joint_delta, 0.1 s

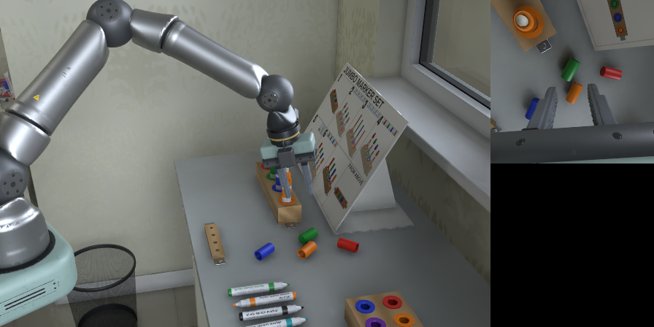R joints -17 51 -60 95 -131 -50 -98, 579 -254 124, 14 -19 -97, 62 -74 24, 37. Torso joints 459. Base. Camera -209 -1051 763, 56 69 -46, 77 -64 -2

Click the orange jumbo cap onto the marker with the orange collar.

R570578495405493372650500 B500500500
